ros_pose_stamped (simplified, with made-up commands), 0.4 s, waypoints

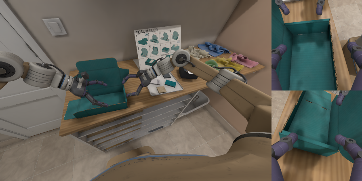R 445 -70 102, 10 84 -53, 94 9 32, 67, tips 0 -42 146, 0 41 146. L 420 46 121, 0 -72 -69, -99 7 -8, 111, tips 0 64 146, 0 -64 147. Base. Camera 100 -24 481, 63 -18 -76, -28 -96 0
right_pose: {position: {x: 0.4453, y: -0.0699, z: 0.1020}, orientation: {x: -0.529, y: -0.696, z: -0.418, w: 0.248}}
right_gripper: {position: 0.0670}
right_thumb: {thumb_x: 0.0000, thumb_y: -0.0425, thumb_z: 0.1459}
right_index: {index_x: 0.0000, index_y: 0.0411, index_z: 0.1464}
left_pose: {position: {x: 0.4196, y: 0.0457, z: 0.1210}, orientation: {x: 0.616, y: -0.683, z: 0.293, w: 0.261}}
left_gripper: {position: 0.1114}
left_thumb: {thumb_x: 0.0000, thumb_y: 0.0644, thumb_z: 0.1464}
left_index: {index_x: 0.0000, index_y: -0.0636, index_z: 0.1471}
base: {forward: 0.0000, left: 0.0000, turn_left: 0.000}

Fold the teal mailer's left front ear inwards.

right_pose: {position: {x: 0.4500, y: 0.0092, z: 0.0908}, orientation: {x: -0.663, y: -0.639, z: -0.289, w: 0.263}}
right_gripper: {position: 0.0803}
right_thumb: {thumb_x: 0.0000, thumb_y: -0.0487, thumb_z: 0.1458}
right_index: {index_x: 0.0000, index_y: 0.0476, index_z: 0.1462}
left_pose: {position: {x: 0.4218, y: 0.1003, z: 0.1205}, orientation: {x: 0.614, y: -0.685, z: 0.292, w: 0.264}}
left_gripper: {position: 0.1202}
left_thumb: {thumb_x: 0.0000, thumb_y: 0.0686, thumb_z: 0.1463}
left_index: {index_x: 0.0000, index_y: -0.0683, index_z: 0.1469}
base: {forward: 0.0000, left: 0.0000, turn_left: -0.001}
